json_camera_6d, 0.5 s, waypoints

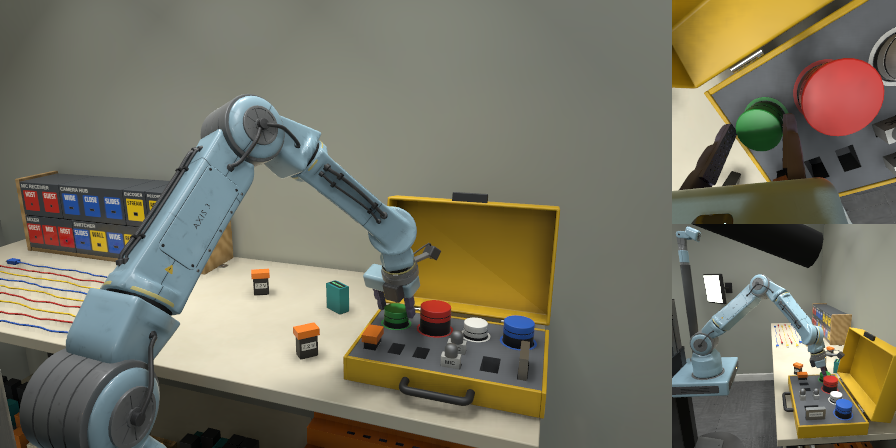R 142 171 1081, 22 83 52, 80 15 -59, 56. Base. Camera 544, -2 -96 -27
{"arm": {"position": [0.142, 0.171, 1.081], "rotation": [0.563, -0.544, 0.622, 0.795, 0.153, -0.586], "gripper": 0.056}, "base": [0.000, 0.000, 0.000]}

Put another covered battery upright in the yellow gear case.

{"arm": {"position": [0.060, 0.135, 1.116], "rotation": [0.416, -0.567, 0.710, 0.893, 0.108, -0.437], "gripper": 0.056}, "base": [0.000, 0.000, -0.001]}
